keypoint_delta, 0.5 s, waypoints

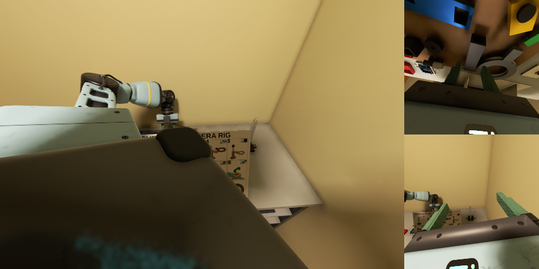R 296 26 32, -2 7 100, 98 -20 3, 110. L -181 522 546, 3 88 -47, 100 1 9, 44. Base. Head 57 43. Camera 1398, 0 69 73, 100 0 0

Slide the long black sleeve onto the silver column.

R500500500 L498551500503498499503499499 B500500500 E499500
